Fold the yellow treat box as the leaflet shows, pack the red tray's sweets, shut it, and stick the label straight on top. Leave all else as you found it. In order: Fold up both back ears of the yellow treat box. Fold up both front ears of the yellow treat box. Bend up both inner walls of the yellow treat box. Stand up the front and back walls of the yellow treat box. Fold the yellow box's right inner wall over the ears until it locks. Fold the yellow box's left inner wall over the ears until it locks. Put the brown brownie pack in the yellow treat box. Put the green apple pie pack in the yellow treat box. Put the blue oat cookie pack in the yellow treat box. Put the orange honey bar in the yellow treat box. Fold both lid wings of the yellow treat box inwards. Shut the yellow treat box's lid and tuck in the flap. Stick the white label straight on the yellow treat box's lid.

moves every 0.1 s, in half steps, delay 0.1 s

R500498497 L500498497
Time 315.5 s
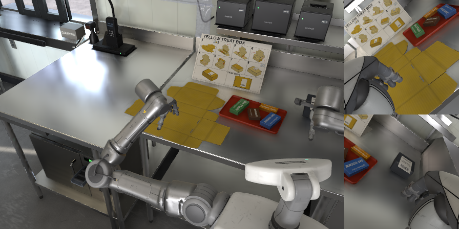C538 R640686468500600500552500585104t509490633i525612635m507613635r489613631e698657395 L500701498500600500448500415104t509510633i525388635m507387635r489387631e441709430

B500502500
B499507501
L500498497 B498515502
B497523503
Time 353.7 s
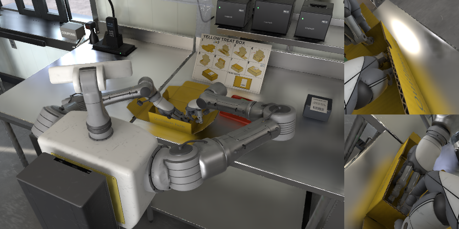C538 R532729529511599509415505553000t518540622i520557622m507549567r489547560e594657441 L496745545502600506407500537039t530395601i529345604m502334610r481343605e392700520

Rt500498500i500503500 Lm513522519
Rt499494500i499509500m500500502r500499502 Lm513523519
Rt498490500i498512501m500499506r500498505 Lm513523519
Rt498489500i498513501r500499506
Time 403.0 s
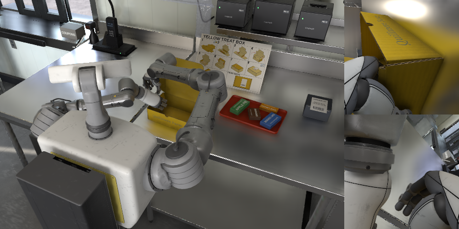C538 R479713574512598517416501555037t514524634i525577636m506578635r489578631e542648480 L485732569526566570412486546016t516463633i526429635m506433634r489435631e371702513

Lt494476491
Lt494476490
Lt494476490i497521492
Lt493476490m500506497
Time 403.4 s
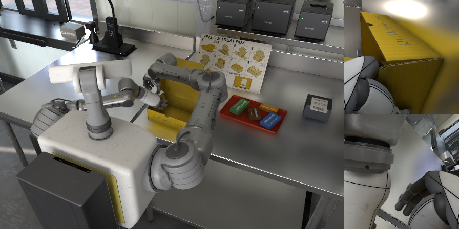C538 R479713574511598517416500555037t514524634i525577636m506578635r489578631e543648480 L485732569527566570413486546015t516463633i525429635m506433634r489435631e371702513

Lt493476490
Lt493476491
Lt493476491
Lt492476491m500506498
Lt492476491i498521493
Lt492476491
Lt492476490
Lt492475490r500501500
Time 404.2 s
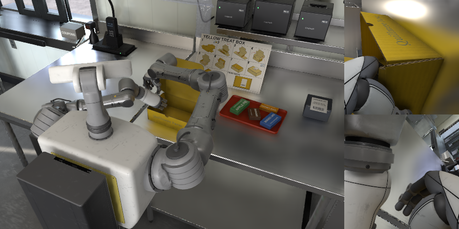C538 R479713574511598517416500555037t514524634i525577636m506578635r489578631e543648480 L485732569527566570412486546015t516463633i526430635m507434634r489435631e371702513

Lt492475490
R501504501 Lt492476490
R500516508500504500500 Lt492476490m500506497
R500524508 Lt492476490
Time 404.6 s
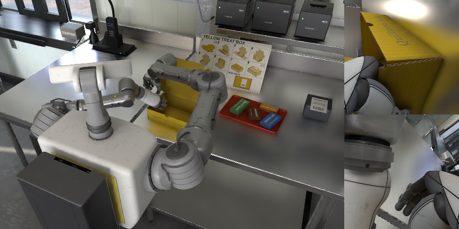C538 R479713575511598517416500555037t514524634i525577636m506578635r489578631e542648480 L485732569527566570412486546014t516463633i526430636m507434634r489436631e371702513

R500524503 Lt492476490
R503518497 Lt492476490
R505514493 Lt492476490
R509512492 Lt492476491
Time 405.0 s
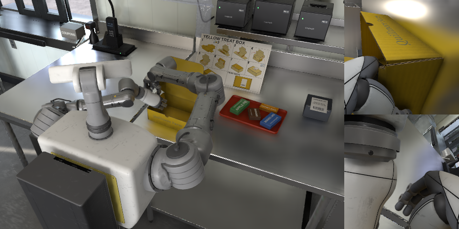C538 R479718576512598517417500556035t515526633i525577636m506578635r489578631e540652481 L485732569527566570412486546014t517462633i526430635m507434634r489436631e371702513

R509516492t499497501 L501498499t492477491
R509516492t499494501 Lt492477491
Rt498492502 Lt492477491
Rt498489502 Lt492478491
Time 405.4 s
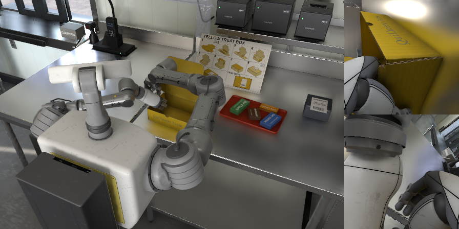C538 R480719575512598517417500556030t516532633i525577636m506578635r489578631e541653481 L485732569527566570412486546013t517461633i526430635m507434634r489436631e371702513

Rt498487502 Lt492478491
Rt497485502 Lt492478491i497521492
Rt497483502 Lt495489497i498511497m500503499
Rt497482502 Lt500501500i499500500m500501500
Rt497481502 Li499499500m500499500r500499500
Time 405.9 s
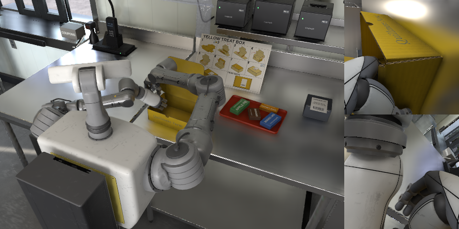C538 R480720575512598517417501556031t515530633i525577636m506578635r489578631e541653481 L485732568527566570413486546013t517461633i527430636m507434634r489436631e372702513

Rt497481502 Lt500501500
Rt497481502 Lt500501500r500499500
Rt497481501
hold
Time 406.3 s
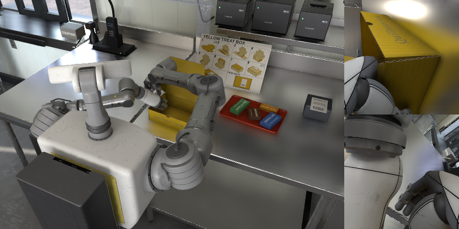C538 R479719575512598517417501556035t515526634i525577636m506578635r489578631e541653481 L485732568527566570413486547018t517462633i526426636m507430635r489435631e372702513

Rt497482501 Lt499503501i498504499m499500500
Lt500501501m499500500
Rt497483501 Lt500500501
Li499504499m500501500
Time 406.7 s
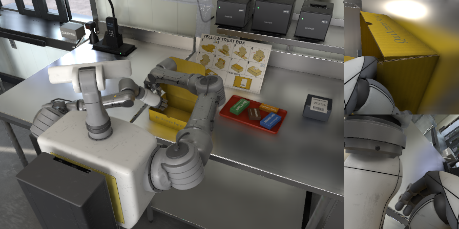C538 R479720575512598517417501556038t514523635i525577636m506578635r489578631e541653481 L485732568527566570413486547021t516464634i525425636m506429635r489433632e372702513

Lt500498501m500501500r500501500
Lt500498501i500504499m500501500
Lt500497500i500503499
Lt501495500m500501500
Rt498485500
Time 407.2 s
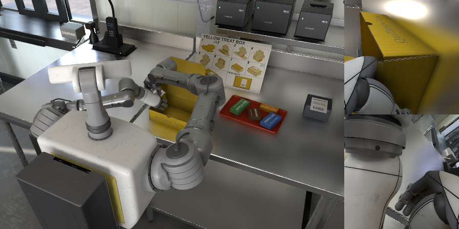C538 R479720575512598517417501556038t514523635i525577636m506578635r489578631e541653481 L485732568527566570413486547019t517462635i526424636m506428636r489433632e372702513

Lt501496500i499503500
Lt501496500
Lt500499499i499503499r500500499
Rt498486500 Lt501493497i499508498m500504499r500501499
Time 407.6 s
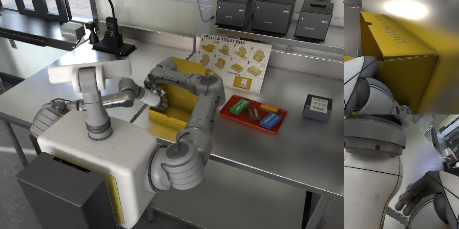C538 R479720575512598517417501556038t514523634i525577636m506578635r489578631e541653481 L485732568527566570413486547014t517456634i525424636m506428636r489432632e372702513

Lt502482492i498515496m500507497r500502499
Lt503473487i498520494m500511496r500505498
Lt502475488r500506498
Rt498488501 Lt502478489
